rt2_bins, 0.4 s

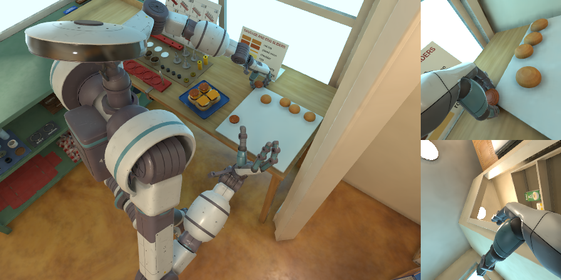R 326 -287 1249, 48 34 81, -7 -91 42, 119, tips 21 -14 152, 30 130 154, 6 130 154. L 808 125 861, -2 0 -100, -90 43 1, 44, tips 22 -24 154, 34 -89 154, 9 -89 155. Base. Camera -79 -601 1998, 32 45 -83, 77 -64 -5

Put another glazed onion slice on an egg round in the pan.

0 128 128 128 128 128 128 0 128 128 128 128 128 128 128 128 128 126 129 150 128 128 128 192 128 128 128 128 128 128 128 128 128 128 128 128
